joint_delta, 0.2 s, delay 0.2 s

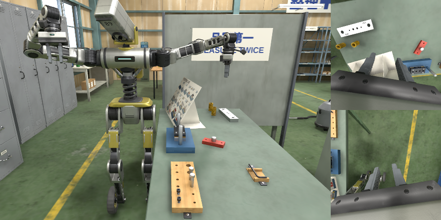R joints 109 59 -70 108 -78 107 35, 417 -254 438, 28 9 -96, 30 -95 0, 32. L joints 74 131 -65 100 -77 101 41, 120 605 333, 0 0 -100, 93 -36 0, 54. Torso joints 471. Base. Camera 1385 231 509, -95 1 -30, 1 100 0

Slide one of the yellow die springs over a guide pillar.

R500498500500500500502500 L500503499500500500502500 B499500610
